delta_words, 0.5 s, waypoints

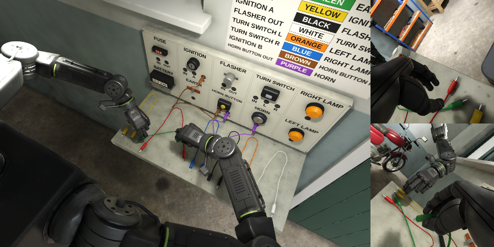R -20 733 405, -34 86 37, -73 -49 47, 4, tips 12 29 105, 20 46 105, 5 45 105, -9 36 47, -18 35 43. L -179 796 470, 5 100 4, -62 0 78, 21, tips 12 -22 104, 20 -56 105, 5 -56 105, -8 -34 56, -18 -33 50. Base. Camera 868, -1 84 54, 100 1 0

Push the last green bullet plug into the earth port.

R right 2 up 1 near 1 tipaway 0 close 4t501510497i499496498m500495498r500500500l500500500 L left 6 down 17 away 3 tipnear 2 ccw 1 tipleft 3 open 1t500501500i500499500l500500500
